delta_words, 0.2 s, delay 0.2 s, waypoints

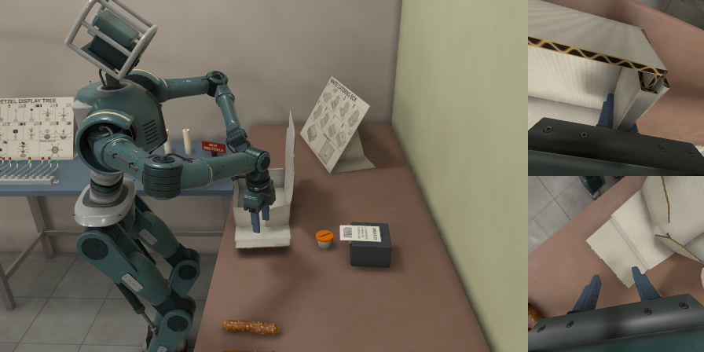R -41 765 1164, 2 100 5, 41 -5 91, 55. L -35 846 1556, 44 90 0, -1 0 100, 9. Base. Camera 872, -2 47 88, 100 4 0

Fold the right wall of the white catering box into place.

R right 3 down 15 near 35 tipaway 3 ccw 16 tipright 1 L right 1 down 4 near 1 tipleft 1 close 3 B500500499
